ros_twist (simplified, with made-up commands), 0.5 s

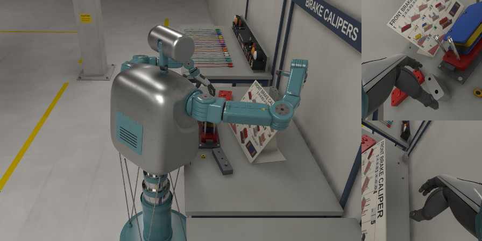R 578 -392 318, 0 0 -100, 98 17 0, 59, tips 15 10 125, 24 84 125, 6 84 125. L 556 166 124, 0 0 -100, -50 86 0, 96, tips 15 12 123, 24 -105 124, 7 -105 125. Base. Camera -858 -985 1074, 62 58 -53, 69 -72 1

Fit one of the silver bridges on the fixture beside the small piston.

right_twist: {linear: {x: 0.000, y: 0.000, z: 0.000}, angular: {x: 0.00, y: 0.00, z: 0.00}}
right_gripper: {position: 0.059}
right_thumb: {thumb_x: 0.000, thumb_y: 0.000, thumb_z: 0.000}
right_index: {index_x: 0.000, index_y: 0.000, index_z: 0.000}
right_middle: {middle_x: 0.000, middle_y: 0.000, middle_z: 0.000}
left_twist: {linear: {x: 0.000, y: 0.000, z: -0.040}, angular: {x: 0.00, y: 0.00, z: 0.00}}
left_gripper: {position: 0.096}
left_thumb: {thumb_x: 0.000, thumb_y: 0.000, thumb_z: 0.000}
left_index: {index_x: 0.000, index_y: 0.000, index_z: 0.000}
left_middle: {middle_x: 0.000, middle_y: 0.000, middle_z: 0.000}
cmd_vel: {linear: {x: 0.000, y: 0.000}, angular: {z: 0.000}}
